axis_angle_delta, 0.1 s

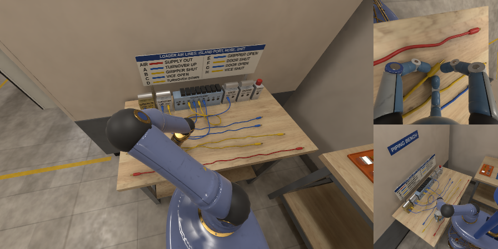R 340 190 12, -15 52 -84, 73 63 26, 23, tips 0 -20 132, 16 9 132, -17 10 132. Base. Head -12 52. Camera 13 136 710, 60 -13 -79, -21 -98 0

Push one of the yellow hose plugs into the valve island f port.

position: 0.0 0.0 -0.2; gripper: 2.3; thumb: 0.0 0.0 0.0; index: 0.1 0.0 0.0; middle: 0.0 0.0 0.0
base: 0.0 0.0 0.0
